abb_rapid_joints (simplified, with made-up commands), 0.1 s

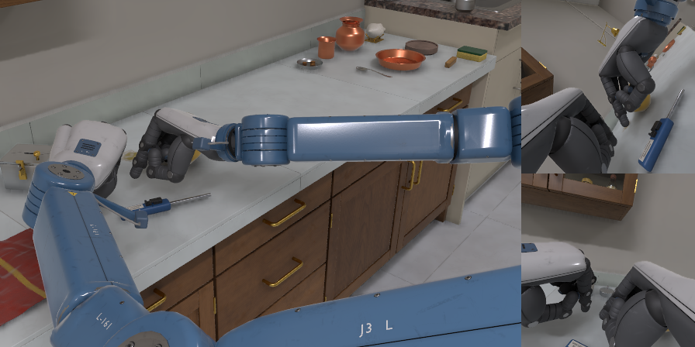R joints 61 -1 -69 51 -6 -32 97, 1024 210 65, 48 48 -74, 87 -13 48, 0, tips 30 63 114, 25 68 177, 8 62 105, -14 57 94, -31 55 85. L joints 54 34 -51 58 -57 24 97, 1039 266 65, 62 -27 -74, -49 60 -63, 0, tips 30 -63 114, 25 -68 177, 8 -62 106, -14 -57 94, -32 -55 85. Torso joints 203. Camera 124 649 594, 68 -55 -48, -63 -78 1
T_ROB_R: MoveAbsJ [61.4,-1.0,-69.1,51.5,-6.4,-32.2,96.6], v10, fine, tool0;
T_ROB_R: g_MoveTo 0.0;
T_ROB_R: Set_thumb [29.8,62.8,114.1];
T_ROB_R: Set_index [24.7,68.3,177.0];
T_ROB_R: Set_middle [8.5,61.9,105.4];
T_ROB_R: Set_ring [-14.1,56.9,94.3];
T_ROB_R: Set_little [-31.3,55.3,84.8];
T_ROB_L: MoveAbsJ [54.2,34.4,-50.9,57.6,-57.1,24.1,96.8], v10, fine, tool0;
T_ROB_L: g_MoveTo 0.0;
T_ROB_L: Set_thumb [29.9,-62.8,114.0];
T_ROB_L: Set_index [24.8,-67.7,176.8];
T_ROB_L: Set_middle [8.4,-61.9,105.7];
T_ROB_L: Set_ring [-14.1,-56.7,94.4];
T_ROB_L: Set_little [-31.6,-55.0,84.8];
Set_torso [203.0];

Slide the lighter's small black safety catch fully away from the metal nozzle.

T_ROB_R: MoveAbsJ [60.8,-0.5,-69.0,53.4,-6.8,-33.3,96.5], v80, fine, tool0;
T_ROB_R: Set_thumb [29.6,62.6,114.7];
T_ROB_R: Set_index [24.2,68.8,177.7];
T_ROB_R: Set_middle [8.5,61.9,105.3];
T_ROB_R: Set_ring [-14.2,56.9,94.2];
T_ROB_R: Set_little [-30.9,54.6,85.0];
T_ROB_L: MoveAbsJ [53.4,35.6,-51.5,59.9,-57.3,23.0,97.8], v100, fine, tool0;
T_ROB_L: Set_thumb [30.3,-62.8,114.3];
T_ROB_L: Set_index [24.8,-67.7,177.0];
T_ROB_L: Set_middle [8.4,-61.9,105.6];
T_ROB_L: Set_ring [-14.1,-56.7,94.3];
T_ROB_L: Set_little [-31.0,-54.2,85.0];
